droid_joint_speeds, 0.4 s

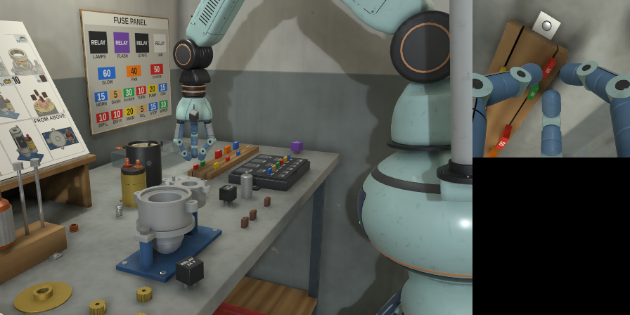R joints 8 38 97 2 37 -10, 507 -76 58, 1 0 -100, 100 1 1, 19, tips 0 -18 146, 15 9 147, -15 9 147. Torso joints 282. Base. Camera -36 836 329, 41 -88 -26, -91 -42 0

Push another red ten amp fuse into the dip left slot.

[0.00, 0.06, -0.01, 0.00, -0.06, -0.01, 0.87, 0.000, 0.000, 0.000, 0.000, 0.000, 0.000, 0.000, 0.000, 0.000, 0.000, 0.000, 0.000, 0.000]
